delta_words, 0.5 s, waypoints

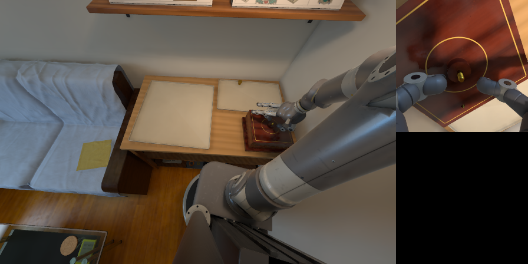R 418 630 377, -11 98 15, -77 -19 61, 38, tips 0 -32 158, 30 124 157, 0 29 160, -30 125 157. Base. Camera 787, 0 89 45, 100 0 0

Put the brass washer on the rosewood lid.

R right 58 up 8 away 69 tipnear 1 cw 8 tipright 4 close 14t500507498i500494505m500489497r500493505 B500500500
